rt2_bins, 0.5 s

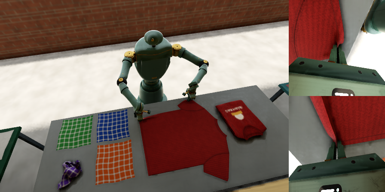R 663 -261 814, 1 -1 -100, 100 -1 1, 7. L 552 255 815, 1 0 -100, -100 1 -1, 4. Base. Camera 1296 -301 1955, -61 9 -78, 20 98 -4

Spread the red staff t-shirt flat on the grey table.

0 105 127 136 127 130 131 251 106 129 138 128 130 128 252 128 128 128
